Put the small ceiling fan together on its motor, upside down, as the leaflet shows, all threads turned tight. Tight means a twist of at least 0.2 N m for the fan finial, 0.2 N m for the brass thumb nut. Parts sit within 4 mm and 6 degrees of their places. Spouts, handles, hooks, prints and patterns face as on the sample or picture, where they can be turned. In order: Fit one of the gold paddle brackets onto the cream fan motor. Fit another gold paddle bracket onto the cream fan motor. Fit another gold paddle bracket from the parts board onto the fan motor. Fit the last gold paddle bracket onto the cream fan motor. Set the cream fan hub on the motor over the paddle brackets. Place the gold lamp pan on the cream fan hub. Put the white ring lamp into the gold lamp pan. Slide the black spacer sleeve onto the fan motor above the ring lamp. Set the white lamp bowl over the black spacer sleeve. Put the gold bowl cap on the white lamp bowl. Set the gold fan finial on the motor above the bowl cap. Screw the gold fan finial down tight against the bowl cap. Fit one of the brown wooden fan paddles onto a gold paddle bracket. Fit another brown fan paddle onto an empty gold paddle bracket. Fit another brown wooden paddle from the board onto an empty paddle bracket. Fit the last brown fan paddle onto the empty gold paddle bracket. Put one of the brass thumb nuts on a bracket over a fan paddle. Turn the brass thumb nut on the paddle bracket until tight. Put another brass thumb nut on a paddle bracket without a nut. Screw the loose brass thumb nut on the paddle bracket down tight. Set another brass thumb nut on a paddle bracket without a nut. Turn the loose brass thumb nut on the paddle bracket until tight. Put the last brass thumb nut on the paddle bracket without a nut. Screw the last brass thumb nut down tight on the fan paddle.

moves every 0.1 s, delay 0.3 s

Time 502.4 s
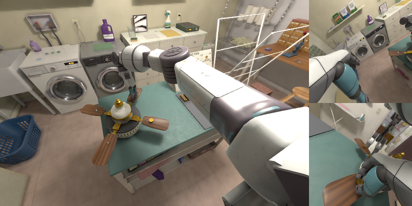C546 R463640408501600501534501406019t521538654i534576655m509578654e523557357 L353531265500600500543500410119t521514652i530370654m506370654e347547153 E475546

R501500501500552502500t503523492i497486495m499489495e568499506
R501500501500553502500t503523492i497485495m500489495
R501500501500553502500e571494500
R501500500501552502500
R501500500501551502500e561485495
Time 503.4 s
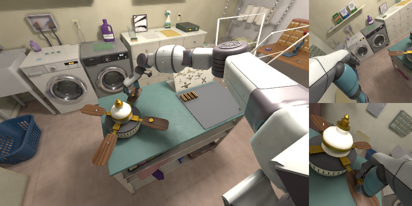C546 R463640408502600501403502477013t521541653i535574655m509575654e576551360 L352531265500600500543500410119t521514652i530370654m506370654e347547153 E475546

R500500500501521500500
R500500500501520500500
R500500500500520500500e492473501
R501500500500520500500
R501500500500520500500t504522492i497487495m499491496
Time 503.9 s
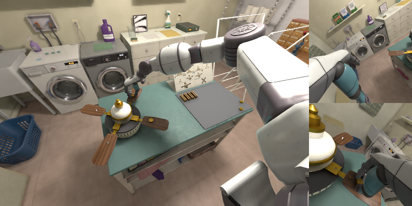C546 R463640408500600501404500527013t521540653i535574655m509574654e581537359 L352531265500600500543500410119t521514652i530370654m506370654e347547153 E475546

R501500500500521500500t504524492i497486495m499489496
R500500500500521500500
R500500500501522499500
R500500500501529499500t504524491
R500500500500537500500e491514502
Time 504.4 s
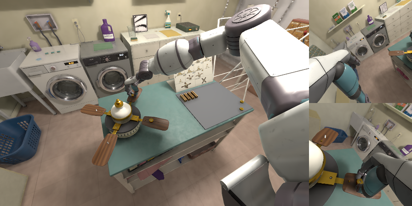C546 R464640407500600500418500558013t521541653i535574655m509575654e579528359 L353531265500600500543500410119t521514652i530370654m506370654e347547152 E475546

R500500500500544500500
R500500500500549500500e467509506
R499500499501551499500
R499500500501552499500e452509505
R499500500500552499500
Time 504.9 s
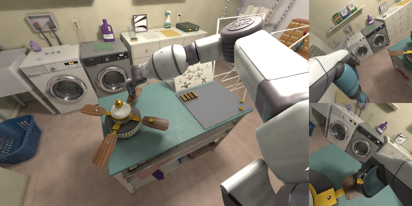C546 R463640407500600500461500592013t522540653i535574655m509574654e575536360 L352531265500600500543500410119t521514652i530370654m506370654e347547153 E475546

R499500500500552499500e448513501
R499500500499552498500
R499500500499552498500e451517497
R499500500499548499500
R499500500500542499500
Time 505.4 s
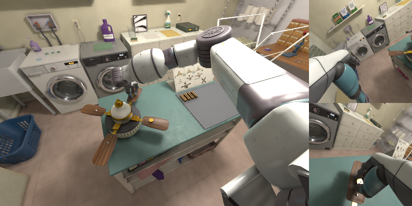C546 R463640408499600501549500587013t522540653i535573655m509573654e554542362 L352531265500600500543500410119t521514652i530370654m506370654e347547153 E475546

R499500500500532499500e473513496
R499500500499522500500
R499500500499512500500
Rt502518494i497489496m499494497
Rt502517495i497490496
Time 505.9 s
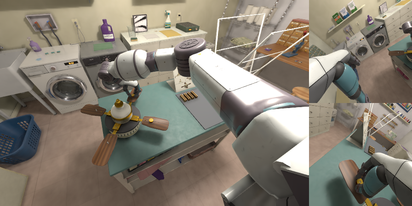C546 R463640408500600501596499528013t522540653i535574655m509573654e536551360 L352531265500600500543500410119t521514652i530370654m506370654e347547152 E475546

Rm500494497
hold
Rt502513497i498492498m500495498
Rt500504499i499497499m500498499
R500500500500499500500t500499500i501500500m499500500
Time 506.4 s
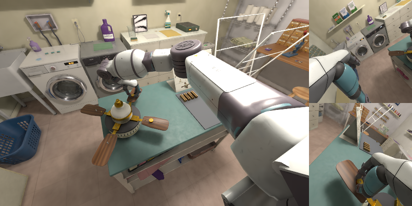C546 R463640408501600500598499518014t522540653i534574655m509574654e533551360 L352531265500600500543500410119t521514652i530370654m506370654e347547152 E475546

R500500500500498500500i500500499
R499500500500496500500t500499500i500501500m500501500
R499500500500492500500
R500499500500487500500t500497500i500503500m500503500
R500499501500476500500t500494500i499507500m500508500e517488503
R500500500500465500500i499508499m500509499
R501499500500453500500t500497500i499504500m501508500e537478505
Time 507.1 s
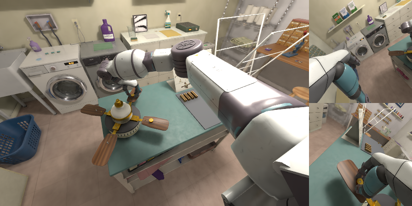C546 R463640407501600500597499524018t522538653i534577655m508576654e534551360 L352531265500600500543500410119t521514652i530370654m506370654e347547153 E475546

R502500499500446501500m501502500
R502499500500442501500m501499500e554478502
R502500499500441501500i500499500m500497500
R502500499499441501500e556484497
R502501500499442501500
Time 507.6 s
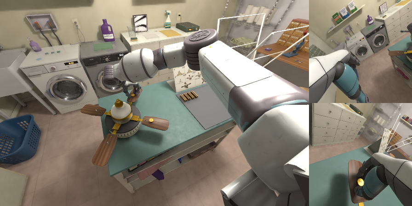C546 R463640408501600500562499579032t521533653i533584655m509586654e548543362 L352531265500600500543500410119t521514652i530370654m506370654e347547153 E475546

R501500501500446501500e546489493
R501499501500451502500
R501498500499458502500e520483495
R502501501499469502500e508481498
R500499502499477501500
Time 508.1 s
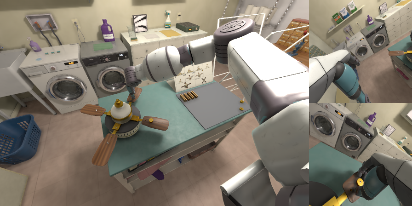C546 R463640407502600501467500594030t521533653i533583655m509583654e573536360 L352531265500600500543500410119t521514652i530370654m506370654e347547153 E475546

R499500501499481501500
R499499501499481501500
R501500501499482501500
R501499501499482500500e500501500
R500500501500481500500e509519500
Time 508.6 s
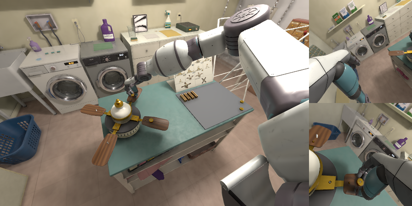C546 R463640407501600501422500563030t521533653i533583655m509583654e577528359 L353531265500600500543500410119t521514652i530370654m506370654e347547152 E475546

R499500500500480500500e516533499
R500501500500480500500e516541499
R501500501500480500500e513542498
R501501501499480500500
R501500501500478500500
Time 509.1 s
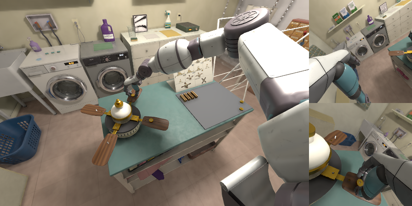C546 R463640407500600501406500534030t521533653i533583655m509583654e579532359 L352531265500600500543500410119t521514652i530370654m506370654e347547153 E475546

R500500500500472500500
R499501500500467500500
R499501501499463500500
R499501501499457500500e457518505
R499501501500450499500
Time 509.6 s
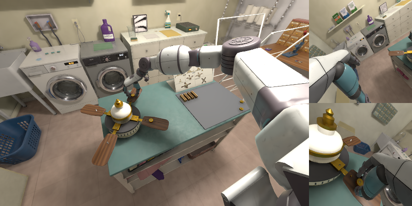C546 R464640408500600502400500496030t521533653i533583655m509583654e581550359 L352531265500600500543500410119t521514652i530370654m506370654e347547153 E475546

R498499501501445499500e430507505
R498501500500443498500
R498500500500447498500e424499498
R498500500500453498500
R499499501501465497500
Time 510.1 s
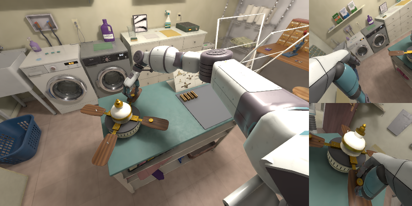C546 R463640408498600501432500426030t521533653i533583655m509583654e559559360 L352531265500600500543500410119t521514652i530370654m506370654e346547152 E475546

R500499500501478497500
R501499501501489498500
hold
hold
hold
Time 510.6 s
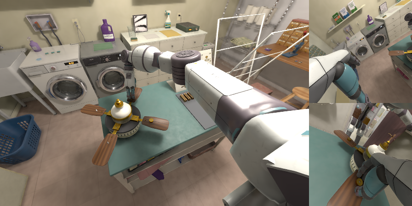C546 R463640408498600499497499400030t521533653i533583655m509583654e533560359 L352531265500600500543500410119t521514652i530370654m506370654e347547153 E475546

R499500500501500499500
hold
hold
R501499500t500502500i500497500m500498500
R501499500500501500500t500504500i500494500m500496500
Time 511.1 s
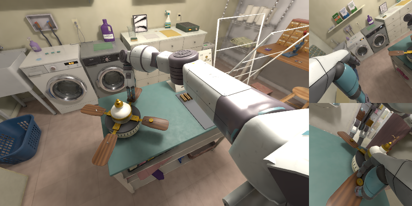C546 R463640408499600500500500400030t521533653i533583655m509583654e531559358 L352531265500600500543500410119t521514652i530370654m506370654e347547153 E475546

R501500500500502500500t500504500m500496500
R500500500500504500500t500504500i500494500m500496500
R500500500500507500500t500504500i500499500m500496500
R500500501500511500500t500504500m500496500e512498503
R501501501500520500500t500499500m500496500
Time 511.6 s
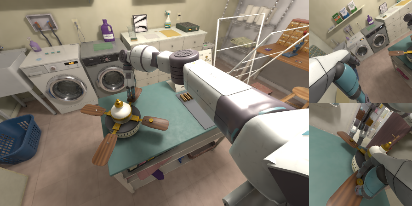C546 R463640408500600500499500400023t522536653i533579655m509579654e532559359 L352531265500600500543500410119t521514652i530370654m506370654e347547153 E475546

R501500501500530500500t500501500i500497499m501500500
R502500500500541501500t501510497i499492498m500496498e554500504
R502500501500548501500t502521494i499489497m499492496
R502499500500552502500t503526491i498487496m499489495e570495500
R501500499500552502500i498486495m499489495
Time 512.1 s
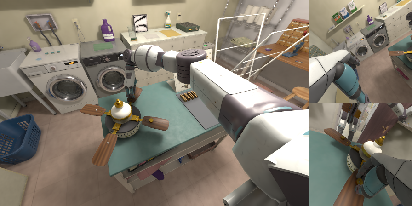C546 R463640408501600501471501404020t521537653i534578655m509576655e541559360 L353531265500600500543500410119t521514652i530370654m506370654e347547153 E475546

R501499499501549502500t504523492
R500499500501546502500m499489495e550484495
R500499499501540502500i497487496
R500499499500534502500m500490496
R500499500500529502500e516476498
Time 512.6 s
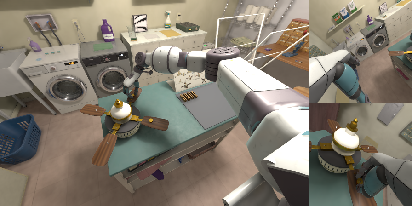C546 R464640408502600501409502459013t520541652i535575654m509574653e571557360 L352531265500600500543500410119t521514652i530370654m506370654e346547153 E475546

R500499500501527501500
R500499500501525500500
R500500499500524500500e503480499
R500500499500523501500e504494499
R500500499500523501500e505501499
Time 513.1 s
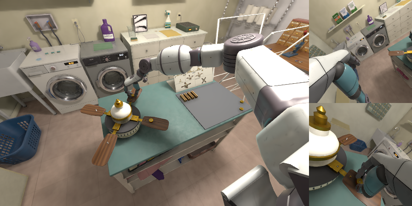C546 R464640408501600501401500517013t521541653i535575655m509574654e583544358 L352531265500600500543500410119t521514652i530370654m506370654e347547152 E475546

R499500499501524500500
R499500499501527499500
R499500499500530500500
R499500500500532500500t505523492i497486495
R499500500501537500500
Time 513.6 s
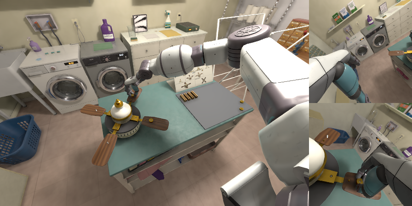C546 R464640407500600501416500555013t521541652i535575655m509574654e584540358 L352531265500600500543500410119t521514652i530370654m506370654e347547152 E475546

R499500500501544499500e475511505
R499500500500550499500
R498499500500552499500e456509507
R498500500501553499500
R498499500501553498500e447512504
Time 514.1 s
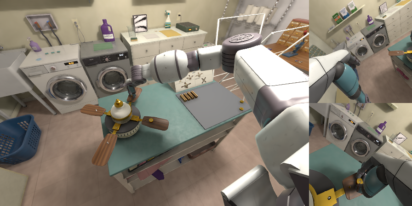C546 R463640407500600500463499593013t521541653i535575655m509574654e579546359 L352531265500600500543500410119t521514652i530370654m506370654e346547153 E475546

R499499500500553498500
R499500501499553498500e447515499
R499500501499553499500
R499499501500552498500t506524492e451518494
R499500500499547498500e455508494
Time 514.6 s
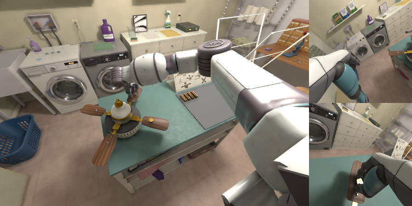C546 R463640407499600501551500586013t521541653i535575655m509573654e557552361 L353531265500600500543500410119t521514652i530370654m506370654e347547153 E475546

R499500500499541498500e460492496
R500499500499530499500e470484497
R500499500499520499500e479486498
R500499501499511500500
hold
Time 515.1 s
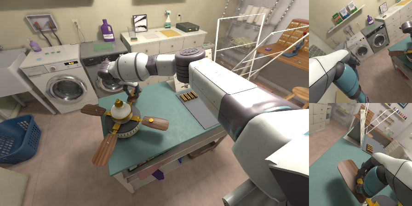C546 R463640407500600500598500520013t521541653i535574655m509574654e536557360 L352531265500600500543500410119t521514652i530370654m506370654e347547153 E475546

hold
hold
hold
Rt504516495i497491497m500494497
R500499501499499500500t501504499i499498499m500498499
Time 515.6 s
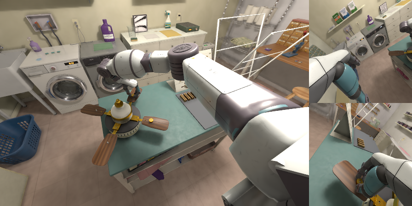C546 R463640408500600501600500501013t521541653i535575655m509574654e530554359 L352531265500600500543500410119t521514652i530370654m506370654e347547153 E475546

R500499501499498500500t500499500i500501500m500501500
R500500501499496500500e499495501
R500500501499493500500t500499500m500501500
R499500500499488500500i500501500m500501500
R500500499499478499500t501497500i500504500m500503500
R500500499499468500500t501494500i500507500m500507500
R501500500500457500500i499506500m500507500e530480506
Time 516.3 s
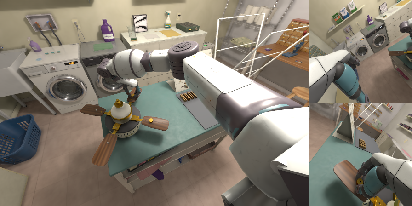C546 R463640408500600501600500506017t521539653i535576655m509576654e531552360 L352531265500600500543500410119t521514652i530370654m506370654e347547153 E475546

R501499499500450500500t500497500i499503500m501506500
R501499498500446500500m500501500e544476504
R502500498499445500500
R502500499499444501500e553481500
R502501499499444501500
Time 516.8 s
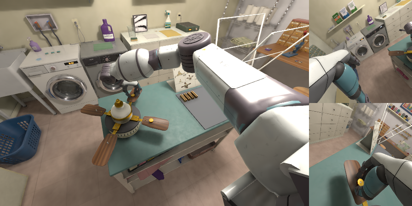C546 R462640408501600501579499562030t521533653i534583655m509584654e542545361 L352531265500600500543500410119t521514652i530370654m506370654e347547152 E475546

R501500500499444501500e553487496
R501500500499445501500
R501499500499449501500e540490494
R502500500499454502500e528488495
R501500501499461502500e513482496
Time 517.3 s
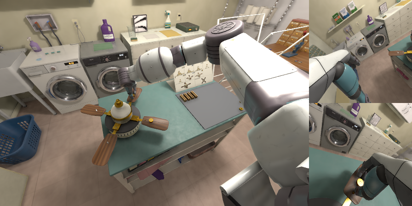C546 R462640407502600500493500600030t521533653i534583655m509583654e566537362 L352531265500600500543500410119t521514652i530370654m506370654e347547153 E475546

R501500502499470502500e502480498
R500498502499478501500
R500501500499482500500
R500499501499482500500e492487500
R500499502500482501500
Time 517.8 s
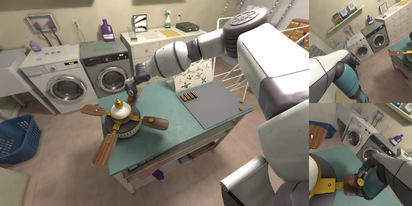C546 R463640407501600501427500568030t521533653i534583655m509583654e577529359 L352531265500600500543500410119t521514652i530370654m506370654e346547153 E475546

R500500502500482501500e508516500
R500501500499481500500e518537500
R500501500499479500500e519547499
R501501501500478500500e515548498
R500499501500479500500e510545497
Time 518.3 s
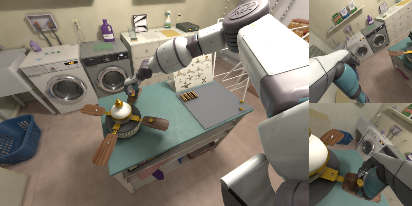C546 R463640408500600501409500541030t521533653i534583655m509583654e576527359 L352531265500600500543500410119t521514652i530370654m506370654e347547153 E475546

R500500500500477500500e503544497
R500501500500471500500
R500500501500464500500
R499500502499459500500
R499502501499454500500
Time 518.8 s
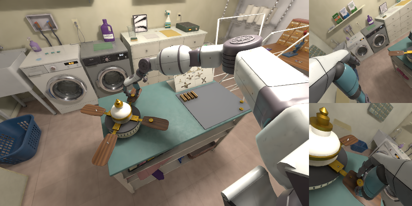C546 R463640408501600501400501505030t521533653i534583655m509583654e582549358 L352531265500600500543500410119t521514652i530370654m506370654e347547153 E475546

R498501501500449499500e439510506
R498500500500446499500
R497499500500447498500e425497501
R498500500500453498500
R498499501501462498500
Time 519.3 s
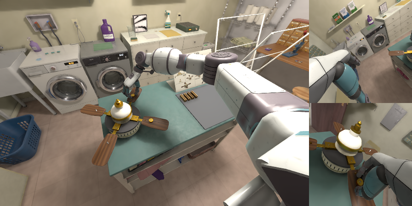C546 R464640408499600501423499437030t521533653i534583655m509583654e565561360 L352531265500600500543500410119t521514652i530370654m506370654e346547152 E475546

R500499501501474497500
R500499501501484497500
hold
hold
R500501500501500499500
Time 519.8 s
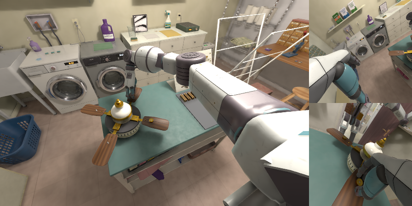C546 R463640408498600499485499401030t521533653i534583655m509583654e537561359 L352531265500600500543500410119t521514652i530370654m506370654e347547153 E475546

R500500500
hold
Ri500499500
Rt500504500i500495500m500496500
R500501500i500494500
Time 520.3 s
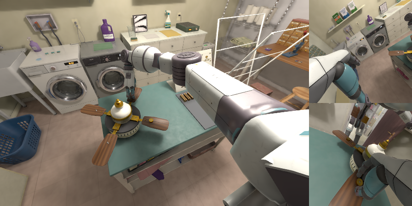C546 R463640408500600500491500400030t521533653i534583655m509583654e534561359 L352531265500600500543500410119t521514652i530370654m506370654e347547153 E475546

R500501500500502500500t500504500i500494500m500496500
R500501500500503500500t500504500i500494500m500495500
R501500500500506500500i500499499e508497502
R501500500500509500500t500499500i500500499m500495500
R501500501500517501500m500495500
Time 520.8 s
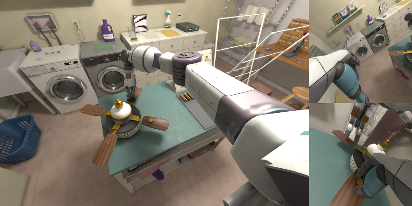C546 R463640408500600500491500400022t521537653i534578655m509579654e534561359 L352531265500600500543500410119t521514652i530370654m506370654e347547153 E475546

R501500501500527501500t501506499i499495499m500498499
R502500501500538501500t502517496i498490498m500494497e551501503
R503500501500546501500t503526492i498486496m499490494
R502499500500550501500t504525492e568497499
R502500500500552501500i498485495m499489495
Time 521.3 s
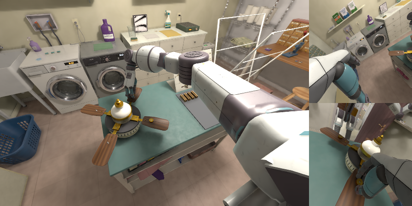C546 R463640408500600501467501406019t521537653i534577654m509575655e543561360 L353531265500600500543500410119t521514652i530370654m506370654e347547153 E475546

R502499500501549502500e560489494
R502499499501545502500
R501499499501541502500t506523492
R501500499500538502500e527476497
R501499499501533502500e516466500
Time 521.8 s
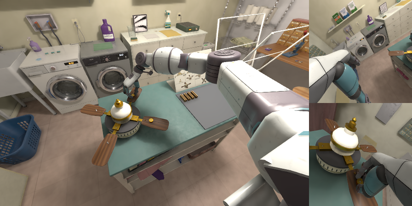C546 R464640408502600501408502462013t519541652i535575654m508573653e573559359 L352531265500600500543500410119t521514652i530370654m506370654e347547152 E475546

R501499499501524501500
R500499499501515501500
R500499500500507500500
hold
hold
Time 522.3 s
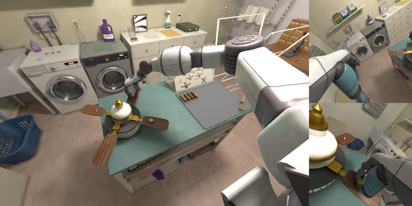C546 R464640408500600501402500521012t519541652i535575655m508573653e584546358 L352531265500600500543500410119t521514652i530370654m506370654e347547153 E475546

hold
hold
R500499500500502500500t507526490i496483494m500489495e499493501
R500499500500505500500t508529489i495482493m500488495e499491501
R500499499500509500500e497488501
R499499499501512500500
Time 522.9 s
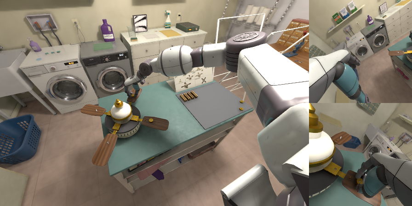C546 R464640408500600501404500527012t519541652i535575655m508573653e584544358 L352531265500600500543500410119t521514652i530370654m506370654e347547153 E475546

R499499499501516500500t507530488i496481493
R499499499500519500500
R499499499500520500500
R498499499500520500500
R498499500500521500500
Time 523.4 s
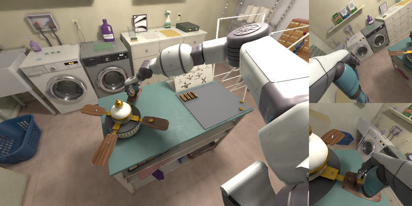C546 R464640408500600501411499546013t521541653i534575655m508573654e583539358 L352531265500600500543500410119t521514652i530370654m506370654e347547153 E475546

R498499500501521500500
R498499500501521499500
R498499500500520499500e492505502
R498499500500520500500
R498499500501521500500
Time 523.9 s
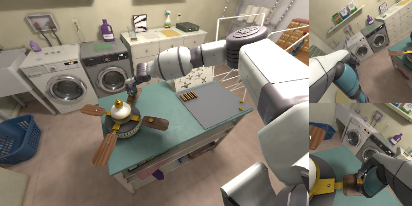C546 R463640408500600501433499574013t521541653i534575655m508572654e583541359 L352531265500600500543500410119t521514652i530370654m506370654e346547153 E475546

R499499499501521499500
R499499500500521499500e485502503
R499499500500520499500
R499499500500520499500
R499499500500521499500
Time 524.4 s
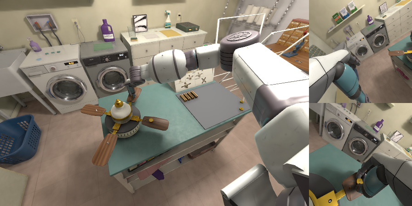C546 R463640407500600501464499593013t521541653i534575655m508573654e579544359 L352531265500600500543500410119t521514652i530370654m506370654e347547153 E475546

R499499500500521500500i496480492m500490495e481503503
R500499500500521499500
R499499500500520499500
R499499500500521499500
R499499500500521499500e478503502
